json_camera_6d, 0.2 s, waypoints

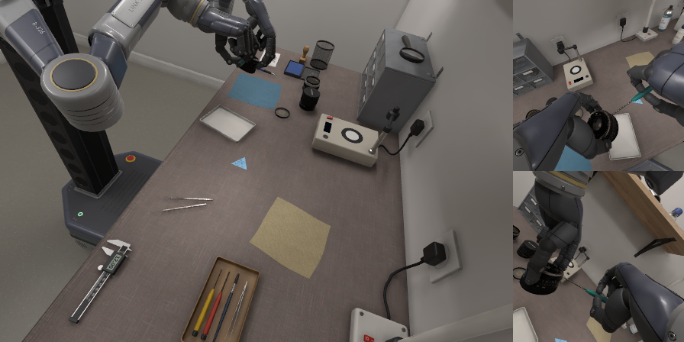R -29 -260 671, 28 74 60, 96 -18 -23, 0, tips 18 35 107, 19 54 109, 7 45 64, -10 43 57, -22 42 52. L -22 -315 764, -47 75 47, -87 -48 -10, 55, tips 15 -13 124, 24 -83 125, 6 -84 125, -10 -43 55, -22 -42 51. Camera 596, 16 -64 -75
{"right": {"position": [-0.029, -0.260, 0.671], "rotation": [0.058, -0.642, 0.765, 0.957, -0.182, -0.225], "gripper": 0.000, "thumb": [0.018, 0.035, 0.107], "index": [0.019, 0.054, 0.109], "middle": [0.007, 0.045, 0.064], "ring": [-0.010, 0.043, 0.057], "little": [-0.022, 0.042, 0.052]}, "left": {"position": [-0.022, -0.315, 0.764], "rotation": [-0.148, 0.454, -0.879, -0.871, -0.480, -0.101], "gripper": 0.055, "thumb": [0.015, -0.013, 0.124], "index": [0.024, -0.083, 0.125], "middle": [0.006, -0.084, 0.125], "ring": [-0.010, -0.043, 0.055], "little": [-0.022, -0.042, 0.051]}}

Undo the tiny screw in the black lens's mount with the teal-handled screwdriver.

{"right": {"position": [-0.029, -0.261, 0.672], "rotation": [0.058, -0.642, 0.765, 0.957, -0.182, -0.225], "gripper": 0.000, "thumb": [0.018, 0.040, 0.105], "index": [0.020, 0.050, 0.106], "middle": [0.007, 0.045, 0.064], "ring": [-0.010, 0.043, 0.057], "little": [-0.022, 0.042, 0.052]}, "left": {"position": [-0.022, -0.315, 0.764], "rotation": [-0.148, 0.454, -0.879, -0.872, -0.480, -0.101], "gripper": 0.040, "thumb": [0.019, -0.056, 0.111], "index": [0.022, -0.062, 0.122], "middle": [0.006, -0.063, 0.120], "ring": [-0.010, -0.044, 0.055], "little": [-0.021, -0.042, 0.051]}}
